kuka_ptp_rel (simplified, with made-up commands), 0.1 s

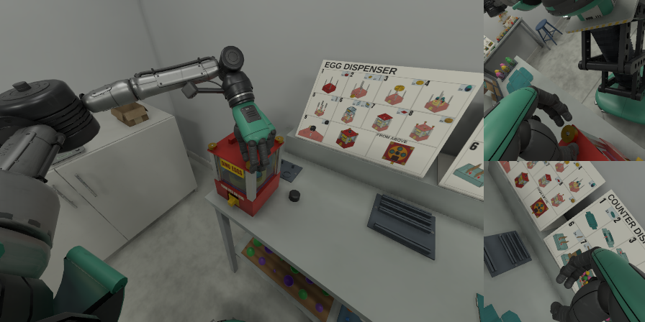R joints 106 93 -78 104 97 -74 -3, 461 -440 1092, -1 0 -100, 97 26 -1, 26, tips 15 26 124, 24 68 125, 7 68 125, -10 40 66, -21 39 59. L joints 105 53 -92 95 132 -90 -84, 430 166 1025, 0 -1 -100, 60 80 0, 31, tips 15 -24 124, 24 -70 125, 6 -70 125, -10 -40 66, -21 -39 59. Torso joints 246. Base. Head 25 34. Camera 133 37 1308, 68 35 -65, 42 -91 -5

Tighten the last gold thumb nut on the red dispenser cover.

R: PTP_REL {A1 0.01, A2 0.04, A3 0.01, A4 0.05, A5 0.00, A6 -0.01, A7 0.02}
L: GRIP(21.7)
L: SET_thumb({thumb_x 0.0, thumb_y -1.0, thumb_z 0.0})
L: SET_index({index_x 0.0, index_y 1.2, index_z 0.0})
L: SET_middle({middle_x 0.0, middle_y 1.3, middle_z 0.0})
